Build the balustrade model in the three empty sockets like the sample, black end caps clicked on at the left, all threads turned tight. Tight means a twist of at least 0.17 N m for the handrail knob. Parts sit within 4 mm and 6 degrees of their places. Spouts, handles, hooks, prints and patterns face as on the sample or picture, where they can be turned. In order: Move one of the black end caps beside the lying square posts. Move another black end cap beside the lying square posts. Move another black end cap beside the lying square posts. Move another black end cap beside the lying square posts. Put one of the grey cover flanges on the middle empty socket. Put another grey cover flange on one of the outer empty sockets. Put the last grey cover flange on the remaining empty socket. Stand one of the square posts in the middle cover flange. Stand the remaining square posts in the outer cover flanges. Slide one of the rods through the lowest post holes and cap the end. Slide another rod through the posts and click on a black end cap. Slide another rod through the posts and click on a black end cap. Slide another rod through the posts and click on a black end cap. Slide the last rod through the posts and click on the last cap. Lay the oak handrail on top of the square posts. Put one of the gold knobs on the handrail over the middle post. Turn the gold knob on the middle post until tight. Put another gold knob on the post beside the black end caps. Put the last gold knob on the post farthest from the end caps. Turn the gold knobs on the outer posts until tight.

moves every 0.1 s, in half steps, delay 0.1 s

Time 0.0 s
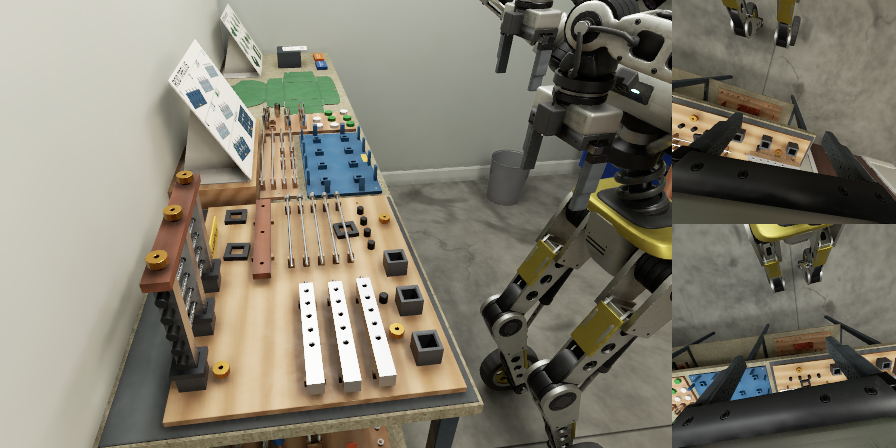C535 R589561469500600500521500402110e579518540 L578576392500600500521500402110e623533336

hold
B500500504
B500500514
B500500528
R500500498 L500500498 B500500542
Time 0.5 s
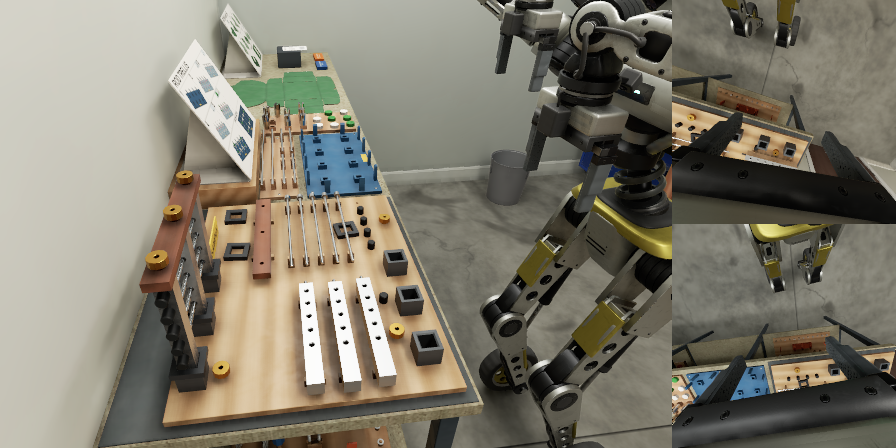C535 R588561468500600500523500403110e578518538 L580576390500600500523500403110e625533336

B500500554
R500500498 L502500498 B500500564
L502500498 B500500571
B500500574
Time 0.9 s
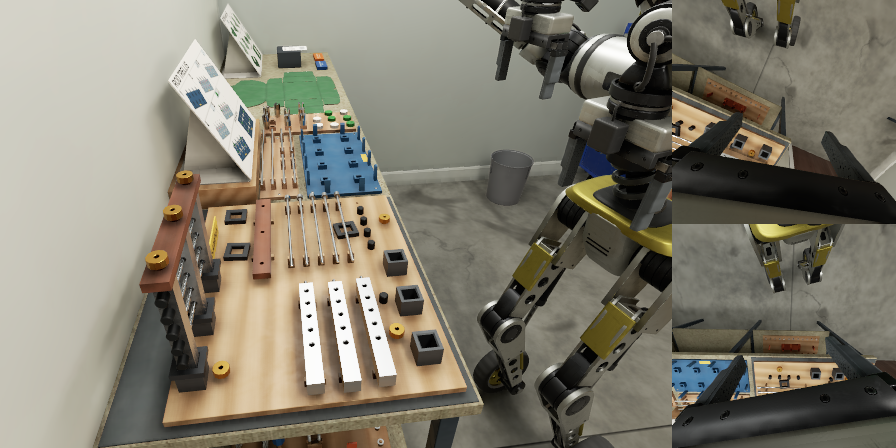C535 R587561456500600500539500408110e566518525 L592576378500600500539500408110e643533332

B500500575
B500500574
B500500570
B500500562
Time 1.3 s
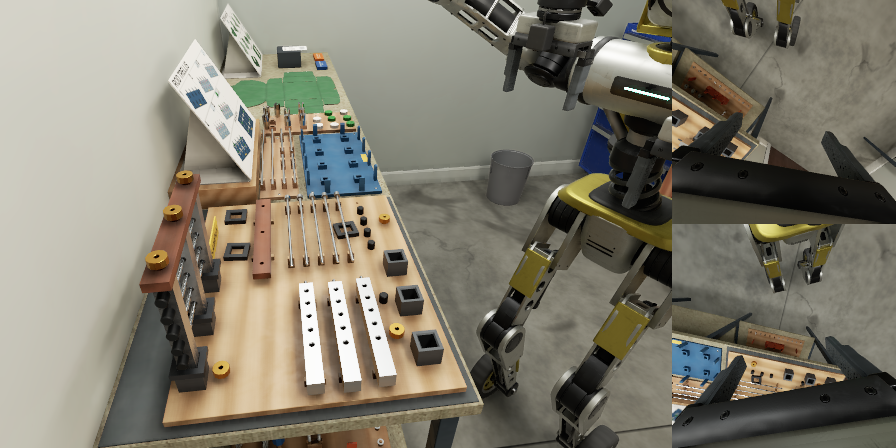C535 R589561440500600500558500419110e553518504 L611576365500600500558500419110e671533332

B500500552
B500500540
B500500527
L498500502 B500500513
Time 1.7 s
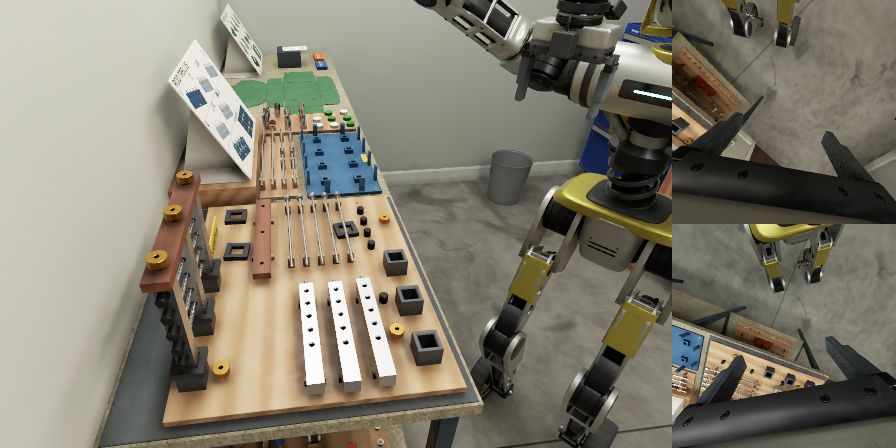C535 R592561431500600500569500428110e546518486 L624576360500600500569500428110e690533336

R498500502 B505500503
B516500499
B531500499
R497502495 B544500500
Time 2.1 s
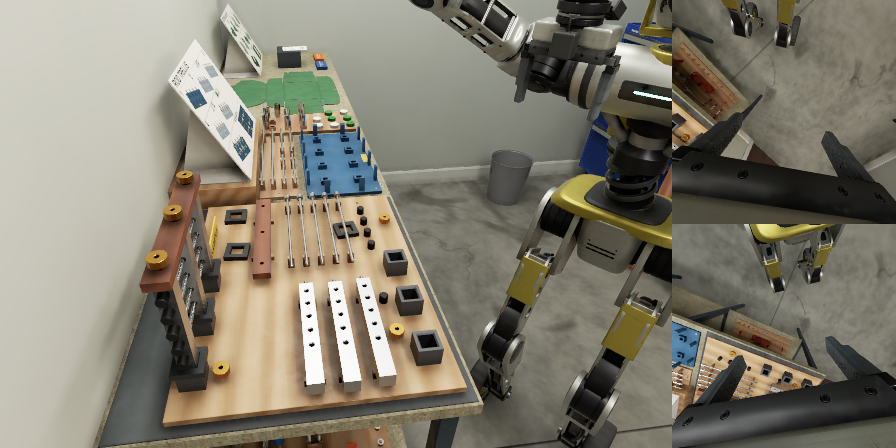C535 R589561428500600500570500429110e544518482 L623576357500600500570500429110e691533335

B553500500
B560500500
L498500500 B563500500
B563500500
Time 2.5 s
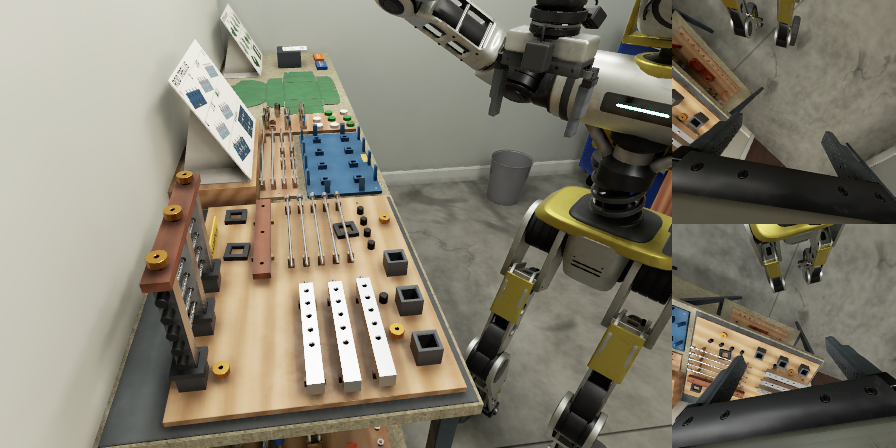C535 R573561411500600500570500429110e529518467 L606576341500600500570500429110e676533320

B558500500
B551500500
B542500500
B530500500
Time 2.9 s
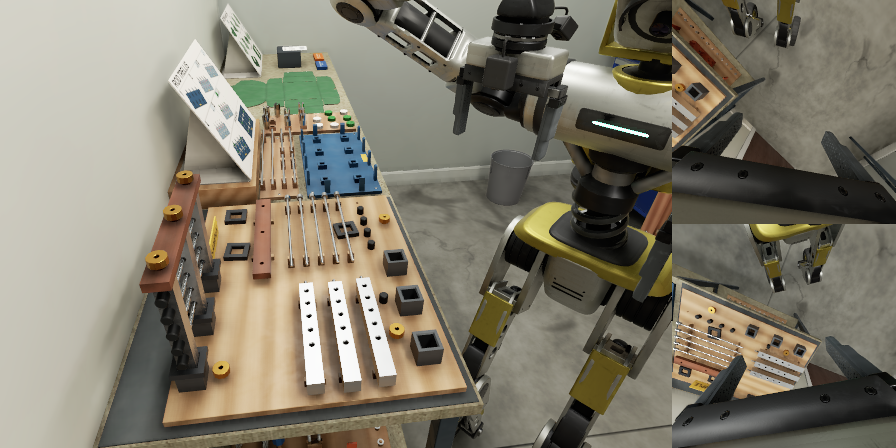C535 R555561394500600500570500429110e511518450 L588576323500600500570500429110e658533302

B516500500
B504500497
B499500488
B499500475
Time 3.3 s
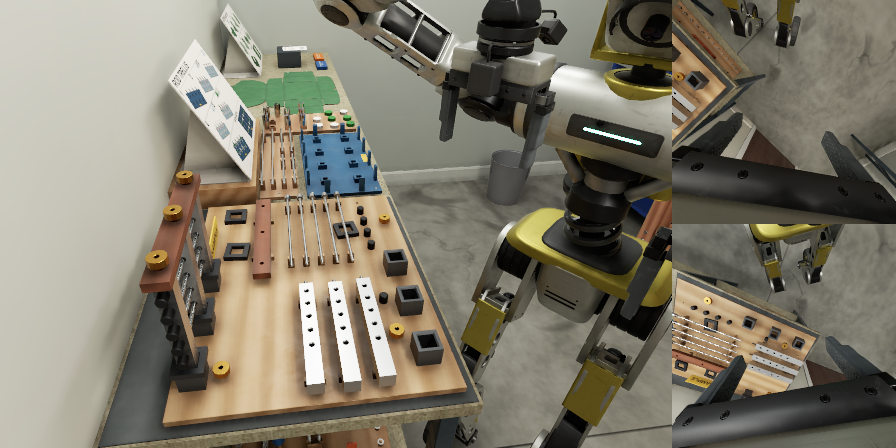C535 R551561390500600500570500428110e505518444 L584576319500600500570500428110e651533296

B500500462
B500500451
R500500502 L500500502 B500500441
B501500433
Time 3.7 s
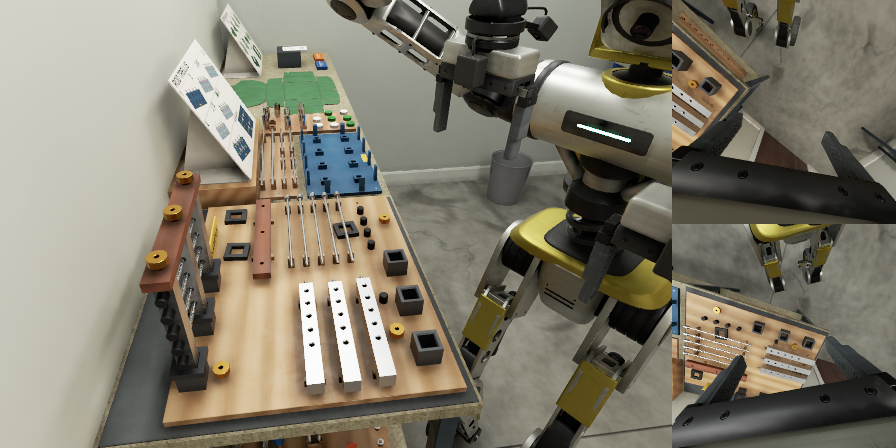C535 R549561398500600500561500421110e509518455 L573576324500600500561500421110e639533293

R500500502 L498500502 B501500427
B500500424
B500500422
B500500424
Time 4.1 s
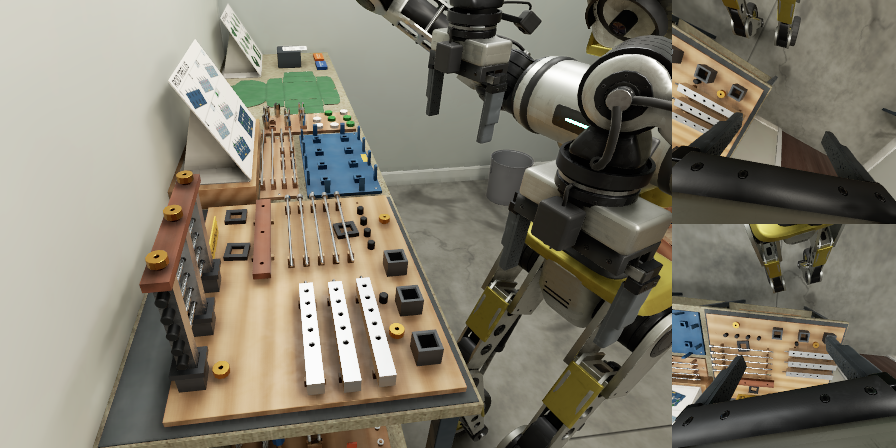C535 R546561414500600500542500409110e519518477 L554576336500600500542500409110e613533291

B500500427
B500500434
B500500441
B500500451
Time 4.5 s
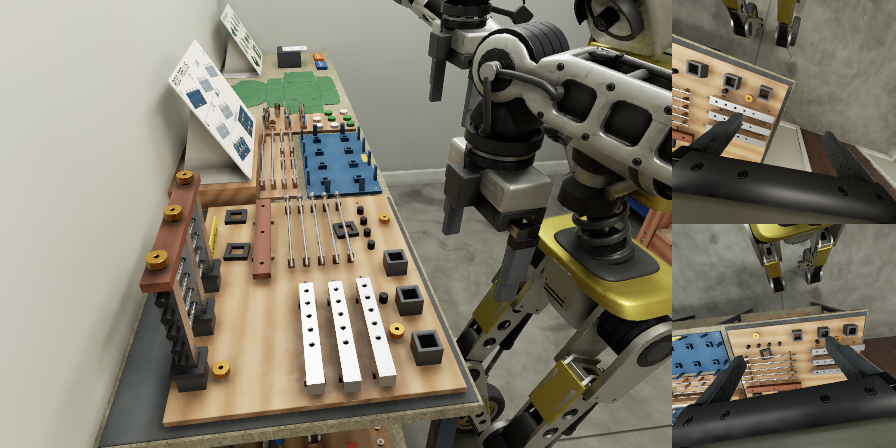C535 R548561428500600500522500403110e535518497 L539576351500600500522500403110e586533295

L500500498 B500500463
B500500476
B500500489
R498500498 L500500498
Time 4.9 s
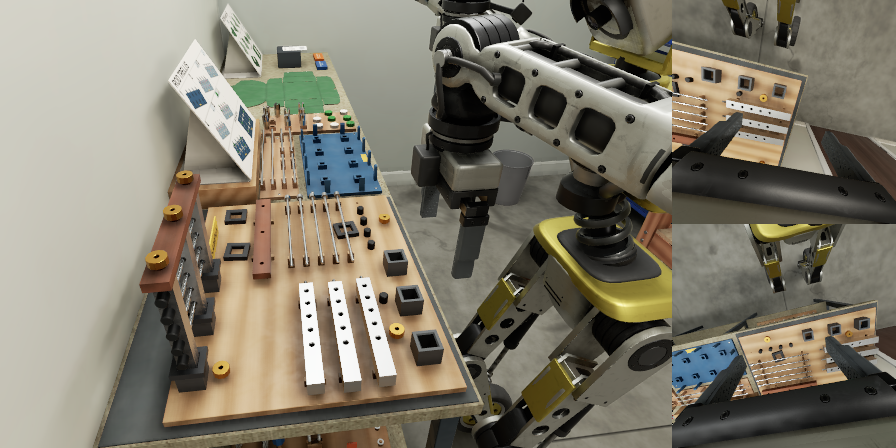C535 R549561435500600500513500401110e545518506 L533576359500600500513500401110e573533299

hold
hold
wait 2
L498500500
L494502501501500504500
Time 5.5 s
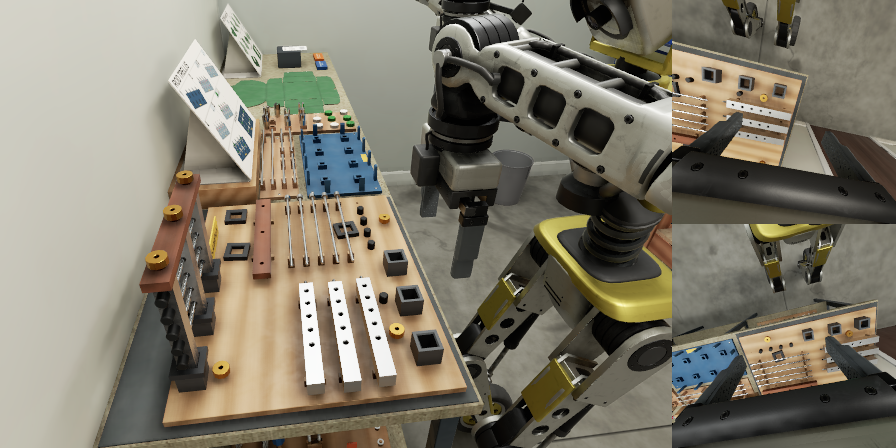C535 R549561435500600500513500401110e545518506 L533576359500600500513500401110e572533299

L485504501500502508500
L475506501502502513500
L465506501503502517500
L457506502502504521500
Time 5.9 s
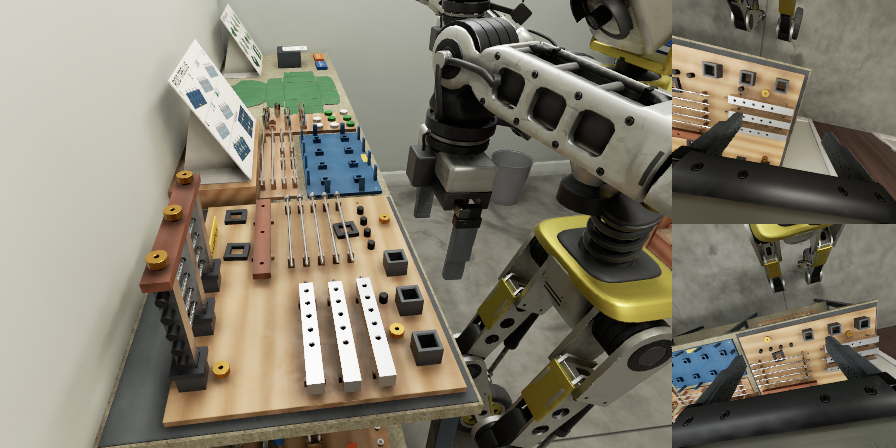C535 R549561435500600500513500401110e545518506 L530577359495600501512501401110e572534299

L449506502503506525500e502500498
L440504503502508531500e505500497
L434500504501508537500e505504495
L428496504501512539500e503508494
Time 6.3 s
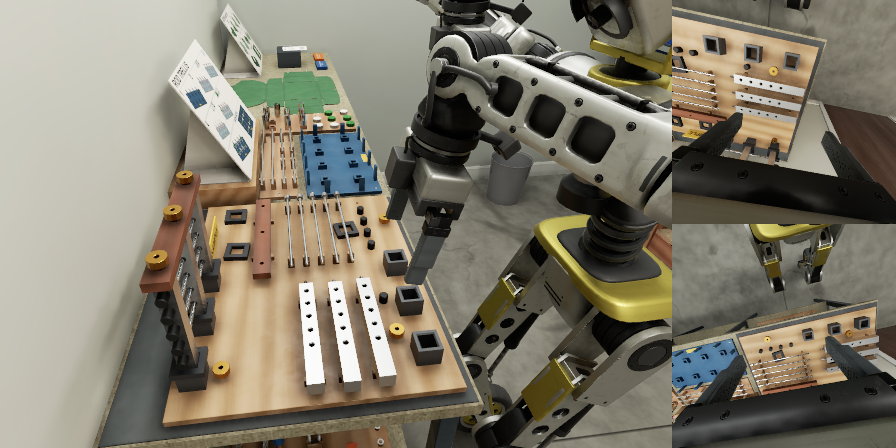C535 R549561435500600500513500401110e545518506 L519578359477597503507505400110e573535299

L422490503500516543500e503508494
L420482503497520548500e505510493
L421476507494522552500e505510493
L424468512494526554500e505510493
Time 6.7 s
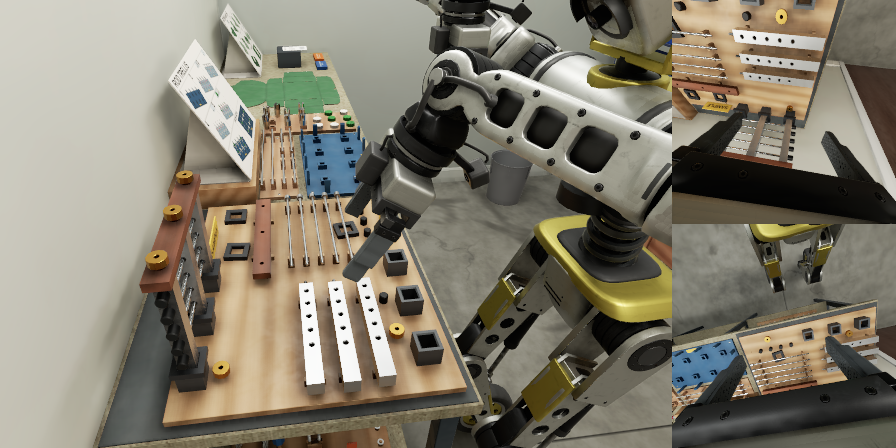C535 R549561435500600500513500401110e545518506 L503576359448585506494504400110e573536298

L430460517489532555500e505512493
L439454521485536556500e505512493
L448450529483538558500e505512493
L460446537478542561500e505512493
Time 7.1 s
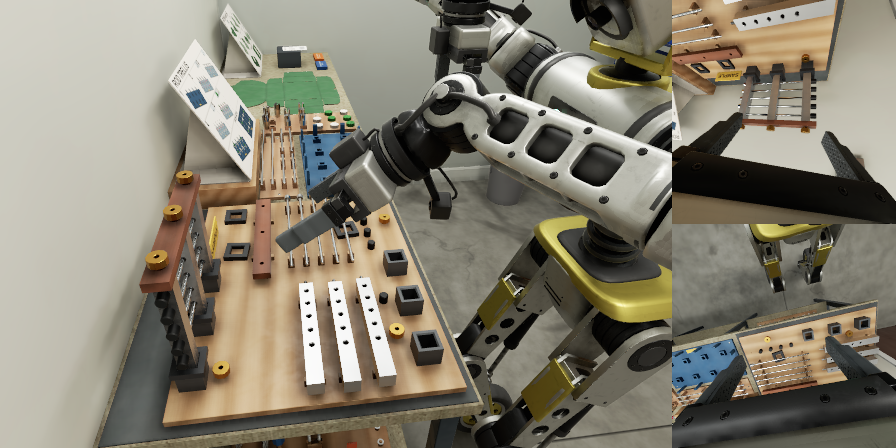C535 R549561435500600500513500401110e545519506 L488568363422560515473489404110e574539297

L477446546474546560500e505514493
L495442556470552561500e507512493
L512440565467556565500e507512493
L530440575462560568500e505514493
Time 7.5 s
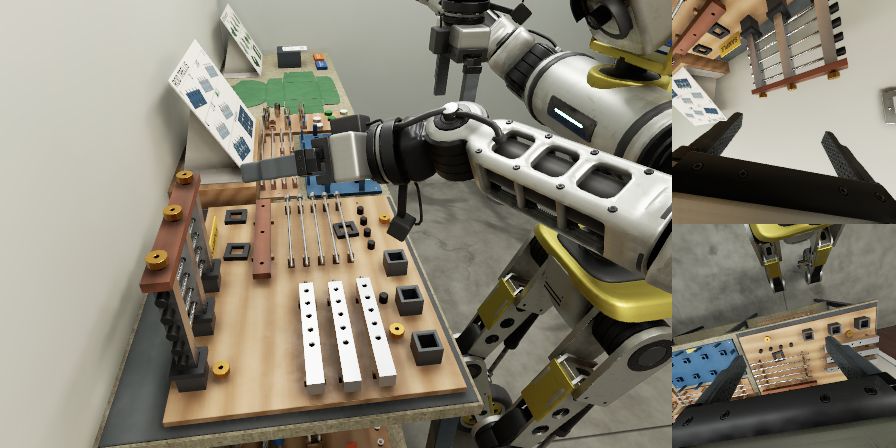C535 R549561435500600500513500401110e545518506 L482557372411528536455456422110e575541295

L548442580458564571500e503514494
L564452578453564572500e505508495
L579474568450562570500
L585498557446562567500
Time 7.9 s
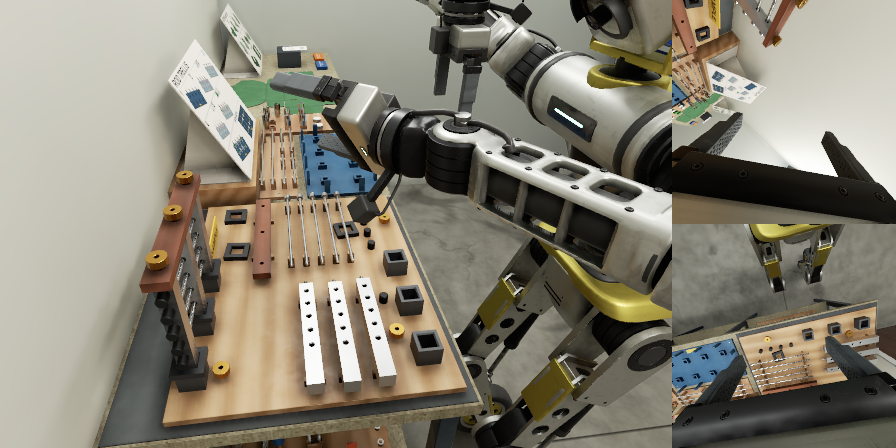C535 R549561435500600500513500401110e545518506 L491545388428502570462415464110e576543294

L585522545443560564500
L582546528442558560500e500510498
L577566511438554555500e503512496
L565582490437552551500e503510496
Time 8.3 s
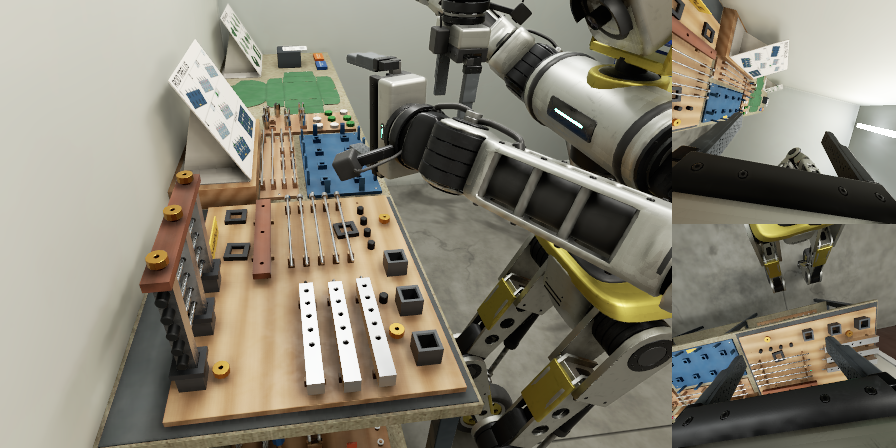C535 R549561435500600500513500401110e545518506 L509549399462511592502401513110e577544293

L554590474436548547500e500506500
L541594457435544542500e503508496
L530592441436540537500e502506498
L516588428437536531500e502504498
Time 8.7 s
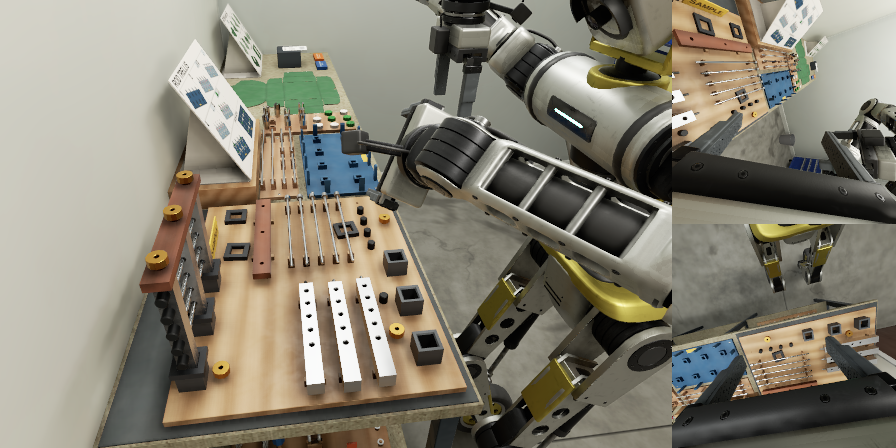C535 R549561435500600500513500401110e545518506 L521567394485546587545424548110e578546293

L507578420438534527500e498502502
L502568415439530521500e500502498
L499558412444524518500e500502500
L494546413448520514500e502502498
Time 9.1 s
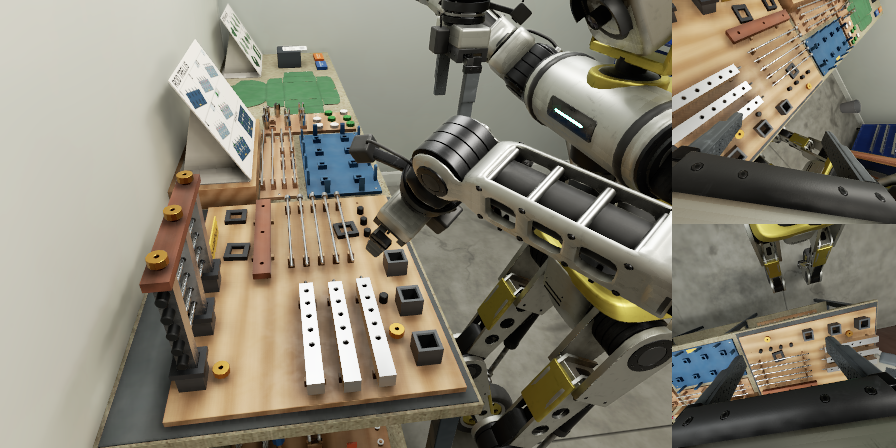C535 R549561435500600500513500401110e545518506 L523584377492578561570461560110e578547292

L492534417453516511500e500502500
L492526423458512508500e500502500
L493520429462510505500e500500500
L494514438467508504500e500500500
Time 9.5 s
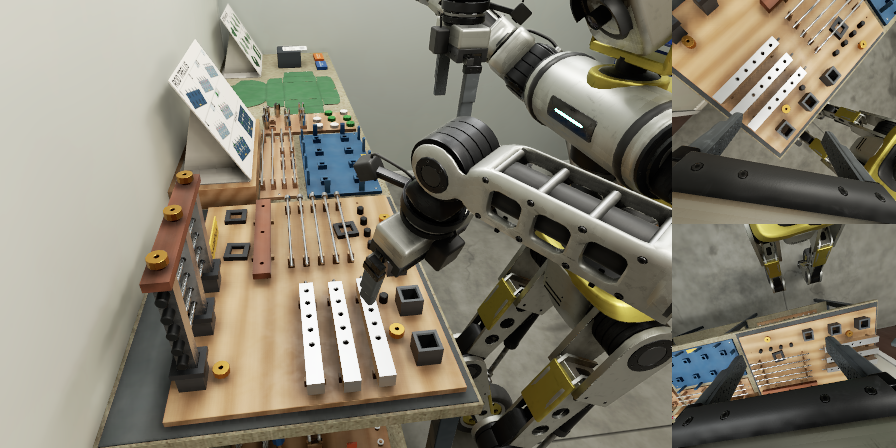C535 R549561435500600500513500401110e545518506 L522592359490594532580488559110e579547292

L496508448473506503500e500502500
L497504461479504502500e500500500
L497502471485502501500
L499500484492502500500
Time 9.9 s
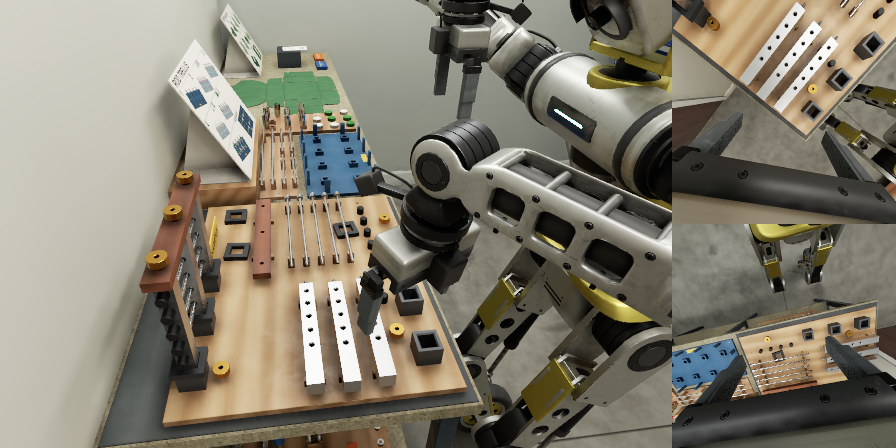C535 R549561435500600500513500401110e545518506 L521594348489599513583502556110e579548292

L499500494496500501500
hold
hold
L501508518500500498460
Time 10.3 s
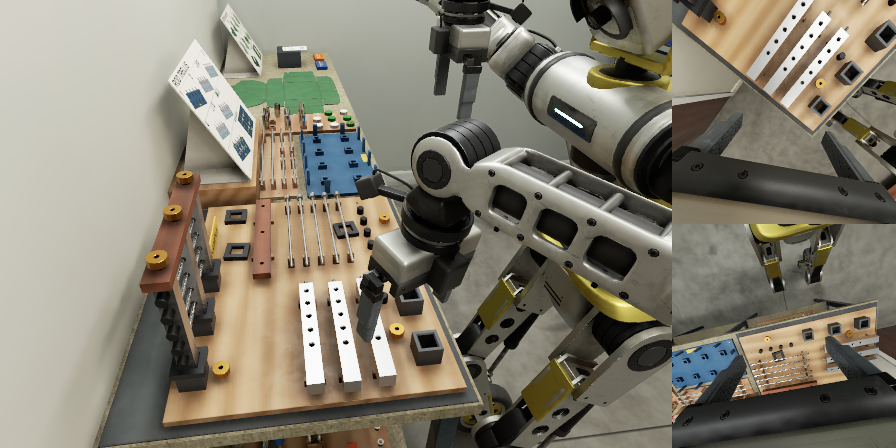C535 R549561435500600500513500401110e545518506 L521594346489599509583505556110e579547292

L500516541498500498460
L499524569496498497460
L497530587496498497460
L497536599499498496468
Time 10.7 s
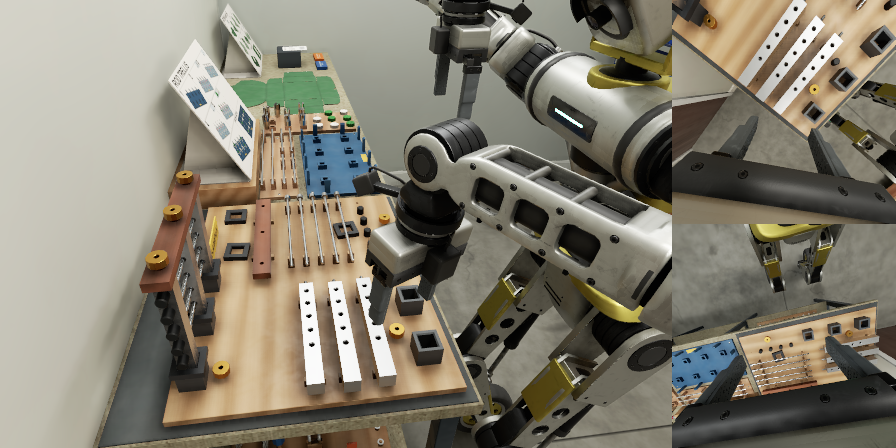C535 R549561435500600500513500401110e545518506 L521597354490599507583504556062e573547295

L498538604499498496500
L498536606497498495500
L498536606
L496538605498498498500
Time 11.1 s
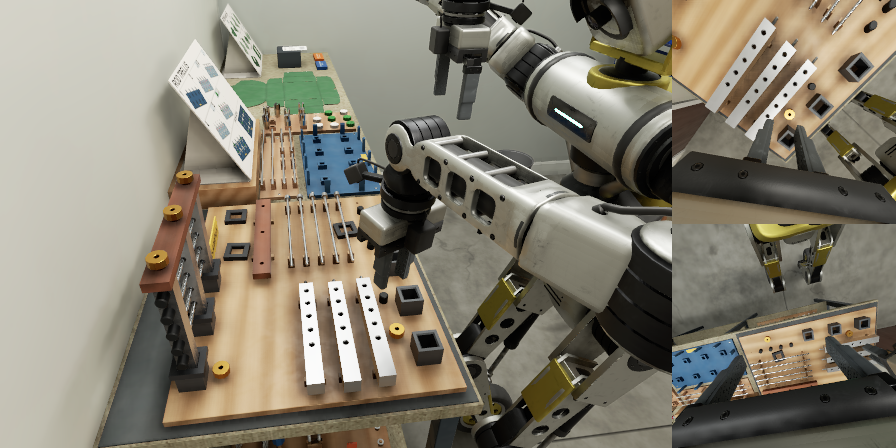C535 R549561435500600500513500401110e545518506 L520605375493600505582503557030e556548308

L496538603499496496500
L498538604497496495500e449508596
L498536604496498497500
L498536606498498498500
